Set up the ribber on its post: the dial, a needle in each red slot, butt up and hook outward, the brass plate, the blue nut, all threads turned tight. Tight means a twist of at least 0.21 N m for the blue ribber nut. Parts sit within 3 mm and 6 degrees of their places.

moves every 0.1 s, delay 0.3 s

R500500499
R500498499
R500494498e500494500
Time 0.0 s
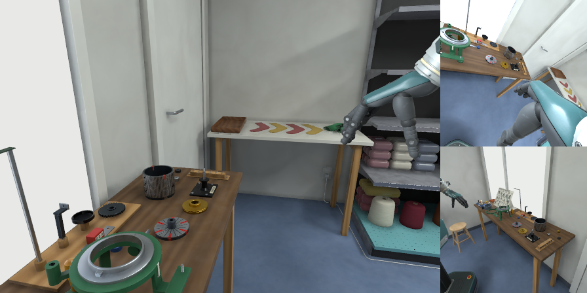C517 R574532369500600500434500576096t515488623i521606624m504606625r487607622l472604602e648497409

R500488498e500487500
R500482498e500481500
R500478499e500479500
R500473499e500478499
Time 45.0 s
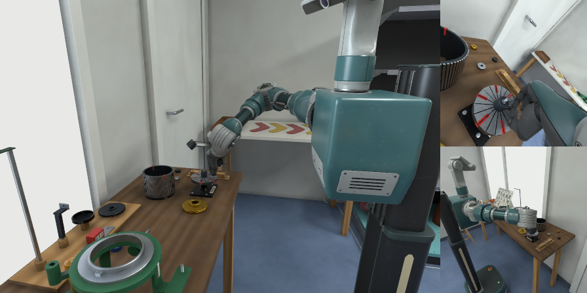C517 R492598486498599511481489598000t518540606i519553607m507544566r490541559l478541554e548526515

hold
R500500499
R500500500
R500500501
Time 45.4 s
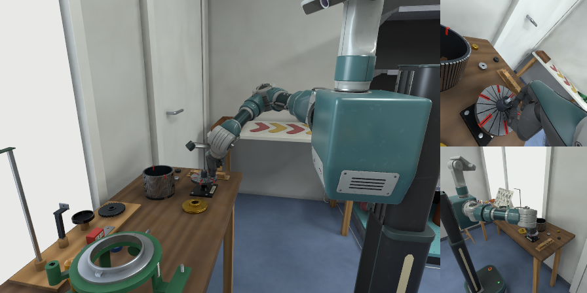C517 R492599486498599511481489598000t518540606i519553607m507544566r490541559l478541554e547526515

R500500501
hold
R501500499
R501500498t501503499
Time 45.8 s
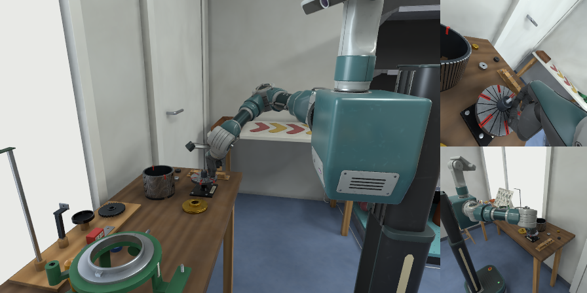C517 R491600486498599511481489598000t518540606i519553607m507544566r490541559l478541554e547526515

R501500497
R501500498
R500500500
R500500501
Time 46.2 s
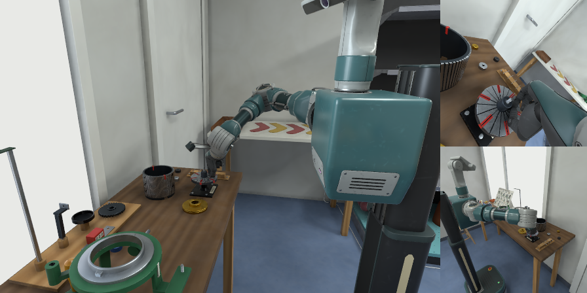C517 R491600487498599511481489598000t517540606i519553607m507544566r490541559l478541554e547526515

R500500501
R500500500
R501500499
R501500498
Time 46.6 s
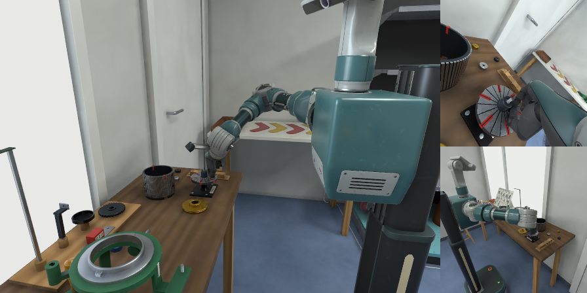C517 R491600487498599511481489598000t518540606i519553607m507544566r490541559l478541554e547526515

R501500497
hold
R500501499
hold
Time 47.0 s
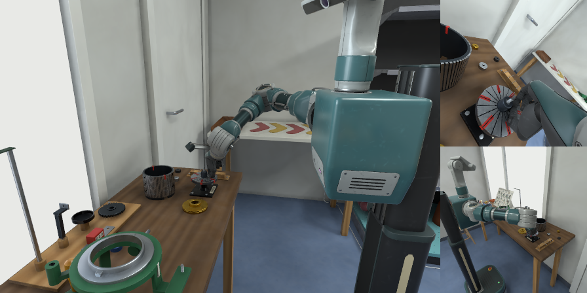C517 R491600487498599511481489598000t518540606i519553607m507544566r490541559l478541554e547526514

hold
R501500499
hold
hold
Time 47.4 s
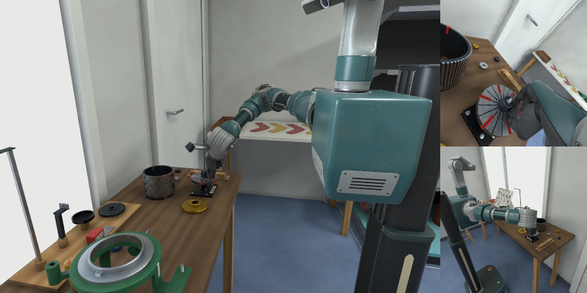C517 R491600486498599511481489598000t518540605i519553607m507544566r490541559l478541554e547526514

R501498499
R501496499
R501496500
R501496501
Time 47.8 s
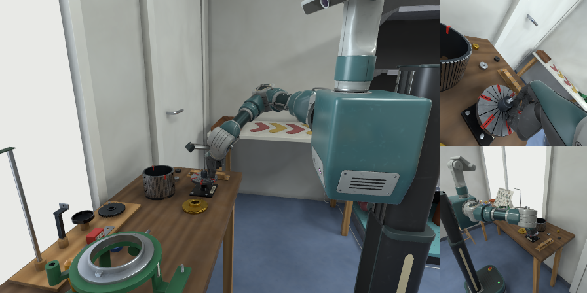C517 R491600486498599511481489598000t518540605i519553607m507544566r490541559l478541554e547526514

R501499500
R500501500
R500502500
R500501501
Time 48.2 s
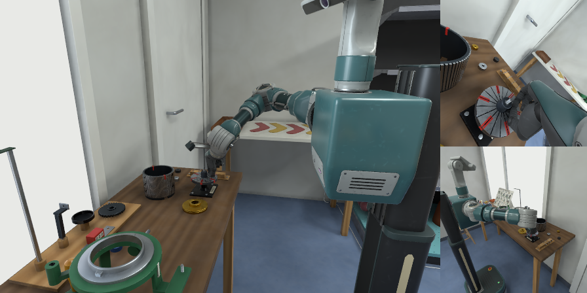C517 R491599487498599511481489598000t518540606i519553607m507544566r490541559l478541554e548526515

R500501500
R501501499
R501501498
R501500498
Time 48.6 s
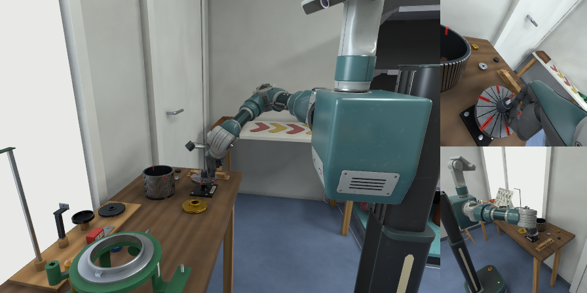C517 R491600487498599511481489598000t518539606i519553607m507544566r490541559l478541554e548526515

Ri500499500
R501500500
R500500501e502497501
Ri500498499e501498500
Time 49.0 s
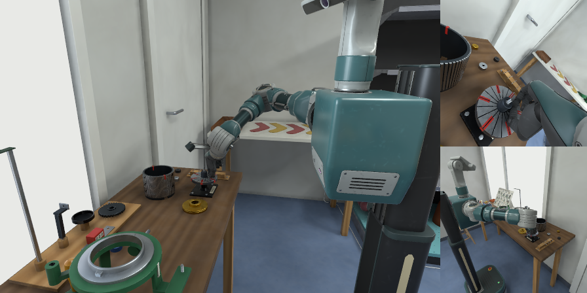C517 R491600487498599511481489598000t518540606i519552607m507544566r490541559l478541554e547526515

R500500500
R501500499
R501500498
hold
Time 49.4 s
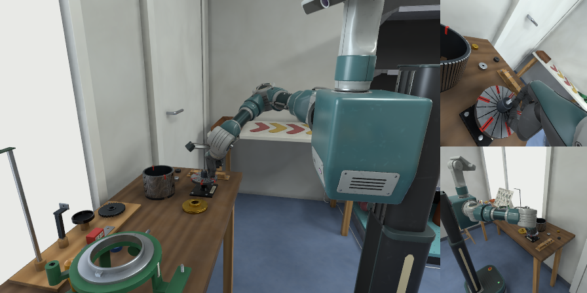C517 R491600487498599511481489598000t518539606i519553608m507544566r490541559l478541554e547526515

R500501498
R500501499
hold
hold
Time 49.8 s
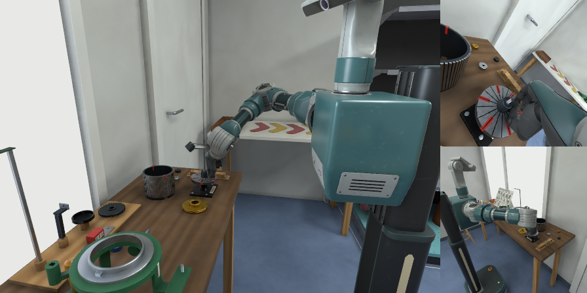C517 R491600487498599511481489598000t518540606i519552608m507544566r490541559l478541554e547526514

hold
hold
hold
Rt500501500i500499500
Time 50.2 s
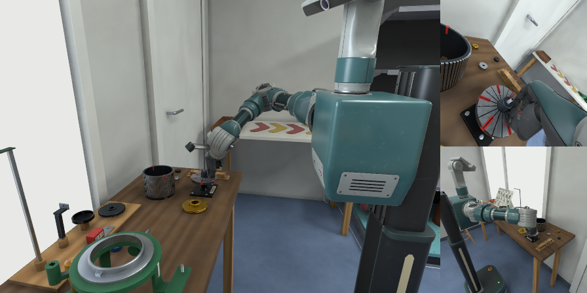C517 R491600487498599511481489598000t517540606i519552607m507544566r490541559l478541554e547526514

Rt501500500i500499500
Rt500499500i500501500
Rt500498500i500502500
Rt500498500i500503500
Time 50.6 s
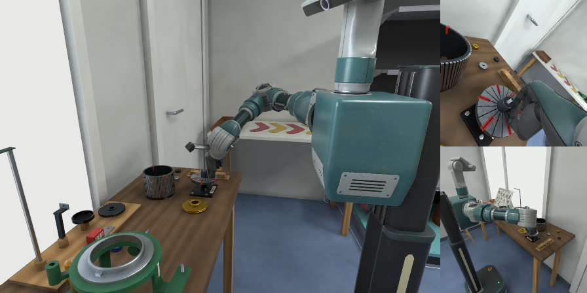C517 R491600487498599511481489598000t517540606i519553608m507544566r490541559l478541554e547526514

R501500499
Rt500498501
hold
R501496499t500497501
